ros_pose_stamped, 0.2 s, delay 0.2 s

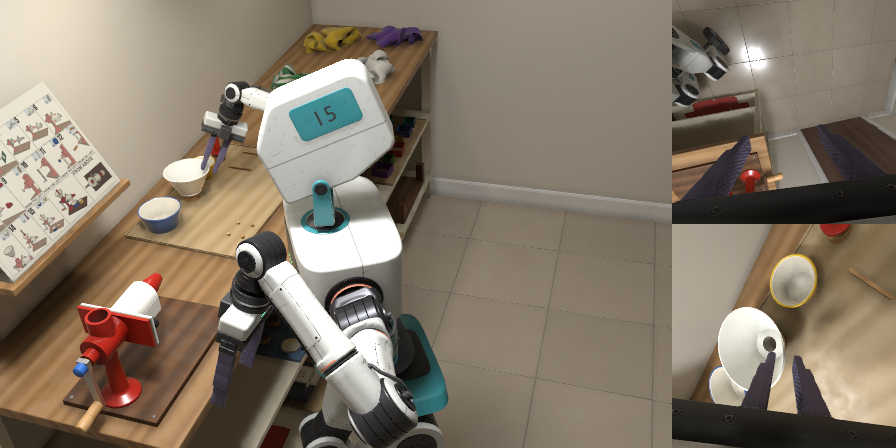R 306 -778 107, 46 -2 -89, -89 4 -46, 26. L 297 345 319, 30 -1 -95, 48 86 15, 102. Base. Camera 242 1307 1264, -12 -82 -56, -98 19 -7
right_pose: {position: {x: 0.3060, y: -0.7776, z: 0.1071}, orientation: {x: -0.671, y: 0.703, z: -0.170, w: 0.164}}
right_gripper: {position: 0.0263}
left_pose: {position: {x: 0.2965, y: 0.3449, z: 0.3192}, orientation: {x: 0.258, y: 0.954, z: 0.037, w: 0.147}}
left_gripper: {position: 0.1019}
base: {forward: 0.0000, left: 0.0000, turn_left: 0.000}

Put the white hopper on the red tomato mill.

right_pose: {position: {x: 0.3140, y: -0.7778, z: 0.0932}, orientation: {x: -0.670, y: 0.703, z: -0.171, w: 0.164}}
left_pose: {position: {x: 0.2964, y: 0.3449, z: 0.3192}, orientation: {x: 0.258, y: 0.954, z: 0.037, w: 0.147}}
base: {forward: 0.0002, left: 0.0000, turn_left: 0.000}
